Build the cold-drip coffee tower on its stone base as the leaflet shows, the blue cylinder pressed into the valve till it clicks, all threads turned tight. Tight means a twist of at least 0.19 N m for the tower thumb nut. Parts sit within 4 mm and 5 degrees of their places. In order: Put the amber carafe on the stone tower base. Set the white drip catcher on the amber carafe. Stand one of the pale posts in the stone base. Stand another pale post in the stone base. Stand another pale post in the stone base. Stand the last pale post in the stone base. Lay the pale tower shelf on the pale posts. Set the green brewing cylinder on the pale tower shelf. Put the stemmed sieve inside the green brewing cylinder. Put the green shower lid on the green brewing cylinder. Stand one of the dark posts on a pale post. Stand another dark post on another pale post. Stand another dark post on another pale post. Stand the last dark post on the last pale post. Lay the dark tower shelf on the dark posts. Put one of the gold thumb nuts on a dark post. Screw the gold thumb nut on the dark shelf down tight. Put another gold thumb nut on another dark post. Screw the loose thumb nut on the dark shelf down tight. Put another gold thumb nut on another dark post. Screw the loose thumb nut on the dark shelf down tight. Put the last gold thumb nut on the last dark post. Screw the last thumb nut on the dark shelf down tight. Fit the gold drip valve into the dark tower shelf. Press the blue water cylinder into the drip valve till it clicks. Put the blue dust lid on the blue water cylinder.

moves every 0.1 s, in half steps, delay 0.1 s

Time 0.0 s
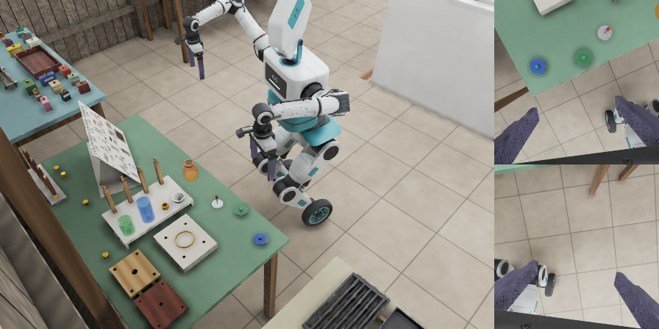C546 R429787704500600500455500590128e481720759 L511779519500600500456500590128e580722545

hold
L502500498
L508502495
L519508487
L532514480
L542520475502502500500e535514495
L554528472502504498500
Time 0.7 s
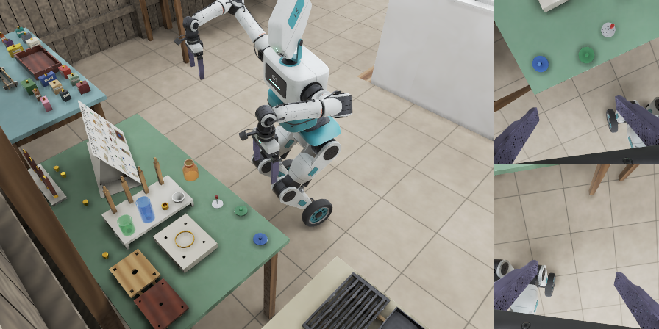C546 R429787704500600500455500589128e481720759 L515781516500600500456500590128e584724543

L560538473502506498500
L566550473504508498500e553540488
L568562479506510498500e555548488
L565572489510514501500e555558488
L558586501512520501500e551568488
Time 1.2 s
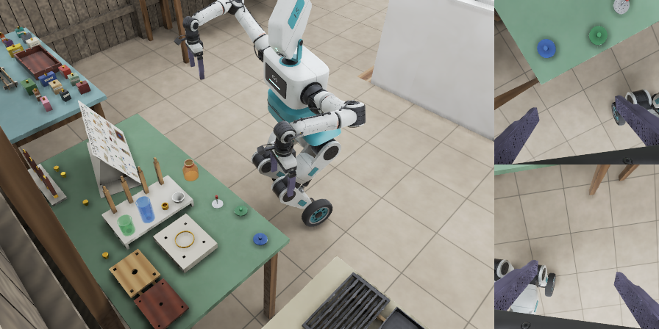C546 R429787704500600499455500589128e481720759 L531793509500600503462497592128e598734540

L545598514512524501500e543580487
L530608530514530501500e531590486
L512616551518538501500e519596487
L494620572518546503500e507598489
L479618591518552505500e491602491
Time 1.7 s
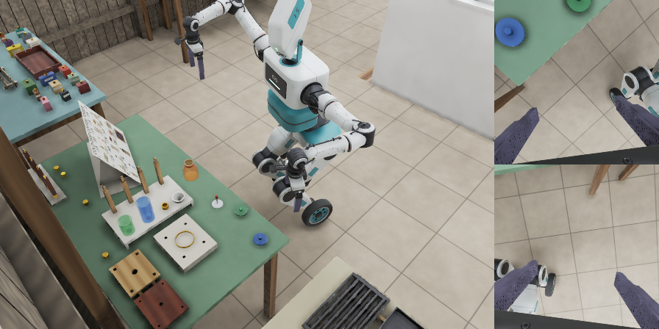C546 R430787704500600499455500589128e481720759 L541820515501599517487483598128e608757537

L462606605518558505500e475604492
L451594617515562507500e456596493
L436576625513568513500e442586496
L433562633511570515500e432576499
L431544633509574517500e420564500
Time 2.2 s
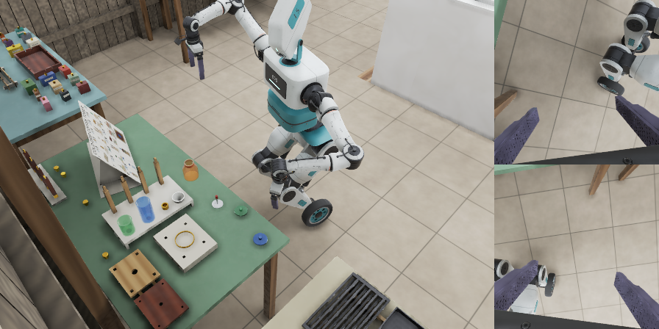C546 R429787704500600500455500589128e481720759 L530848545508595529543470585128e599784535

L436530631505576518500e411552503
L442518628500576520500e407540507
L448508622498576520500e405528509
L457500611496574520500e405516511
L466494600494570520500e411506513
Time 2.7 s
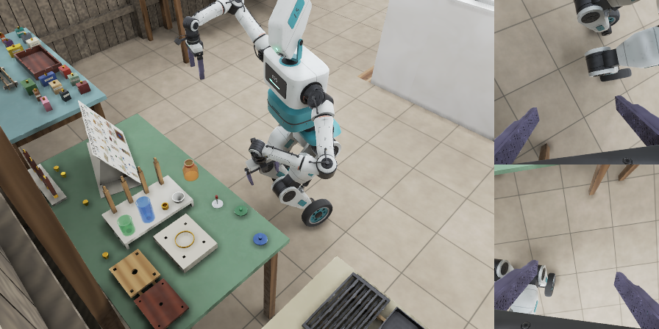C546 R429787704500600500455500589128e481720759 L513856580513596524593480532128e574798536

L475492588492566519500e417498516
L482492575491562517500e425492516
L489492561491556515500e432486517
L494492552491550513500e441482515
L497494542491542511500e451484514
